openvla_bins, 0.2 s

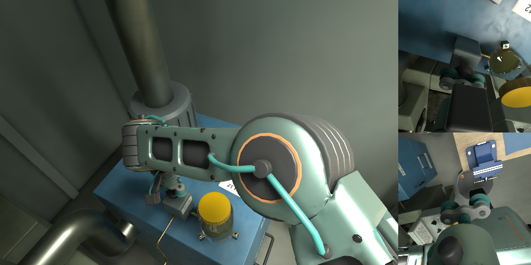R 533 95 119, 12 66 74, 87 29 -40, 40. L -66 153 640, 12 66 74, 90 25 -36, 40. Camera 1537, -12 -66 -74

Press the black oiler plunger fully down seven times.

128 128 128 128 128 128 255 127 123 122 128 128 128 255
